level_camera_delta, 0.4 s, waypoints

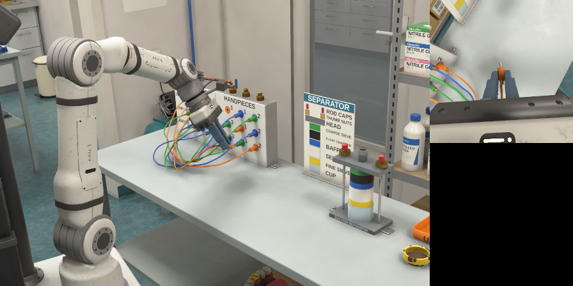R -7 588 1466, 48 87 -15, -27 -1 -96, 11. Base. Camera 722, -2 37 93, 100 6 0

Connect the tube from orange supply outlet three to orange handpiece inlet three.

R472466606501449500489 B500500500
